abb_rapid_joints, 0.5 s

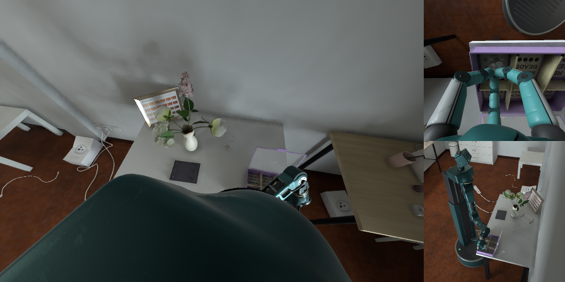R joints 17 10 98 -39 -95 -112, 412 -172 45, -1 0 -100, 5 100 0, 3, tips 0 -10 150, 9 5 150, -8 5 150. Torso joints 679. Base. Head 38 58. Camera 84 42 809, 42 33 -85, 62 -79 0
MoveAbsJ [16.8,9.5,97.6,-38.7,-94.7,-111.7], vmax, fine, tool0;
g_MoveTo 2.9;
Set_thumb [0.0,-9.6,150.4];
Set_index [8.5,4.9,150.1];
Set_middle [-8.5,4.9,149.9];
Set_torso [678.8];
Set_base [0.0,0.0,0.0];
Set_head [38.1,58.0];

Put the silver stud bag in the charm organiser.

MoveAbsJ [16.8,9.1,95.5,-38.6,-92.6,-110.0], vmax, fine, tool0;
g_MoveTo 1.4;
Set_thumb [0.0,-10.0,150.9];
Set_index [7.5,4.4,149.6];
Set_middle [-8.1,4.7,149.9];
Set_base [-0.2,0.0,0.0];
